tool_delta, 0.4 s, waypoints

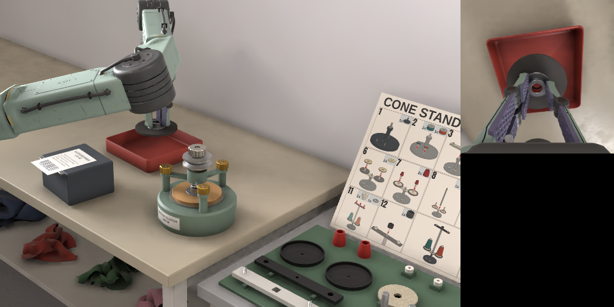R -160 680 1679, 0 100 0, -81 0 -58, 26. Base. Camera 1571, 1 42 91, 100 -2 0

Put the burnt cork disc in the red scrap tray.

R493502513500500500492 B500500500
